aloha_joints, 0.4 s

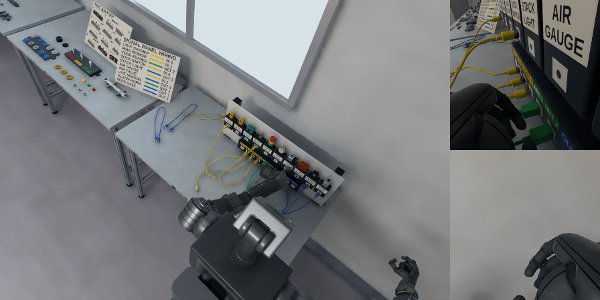R joints -11 55 33 113 84 -43 62, 508 -402 387, 56 79 -26, 82 -58 0, 14, tips 14 21 90, 15 58 92, 5 36 63, -8 34 55, -18 33 50. L joints 40 0 -20 53 -35 -79 126, 671 227 74, 55 4 -84, 8 -100 0, 7, tips 15 -25 89, 15 -54 90, 6 -36 62, -8 -33 55, -18 -33 49. Torso joints 799. Base. Camera -248 -58 1390, 51 33 -79, 67 -73 13
[0.693, -0.007, -0.350, 0.921, -0.603, -1.380, 2.208, 0.09, 0.015, -0.025, 0.089, 0.015, -0.054, 0.090, 0.006, -0.036, 0.062, -0.008, -0.033, 0.055, -0.018, -0.033, 0.049, -0.197, 0.963, 0.584, 1.977, 1.464, -0.748, 1.076, 0.17, 0.014, 0.021, 0.090, 0.015, 0.058, 0.092, 0.005, 0.036, 0.063, -0.008, 0.034, 0.055, -0.018, 0.033, 0.050, 0.799, 0.000, 0.000, 0.000]

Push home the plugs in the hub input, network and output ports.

[0.499, -0.120, -0.112, 1.243, -0.829, -1.413, 2.000, 0.17, 0.014, -0.021, 0.091, 0.014, -0.058, 0.092, 0.006, -0.036, 0.062, -0.008, -0.033, 0.056, -0.017, -0.033, 0.050, -0.194, 0.965, 0.578, 1.977, 1.459, -0.745, 1.080, 0.17, 0.014, 0.020, 0.090, 0.015, 0.058, 0.092, 0.005, 0.036, 0.063, -0.009, 0.034, 0.055, -0.018, 0.033, 0.050, 0.799, 0.000, 0.000, 0.000]
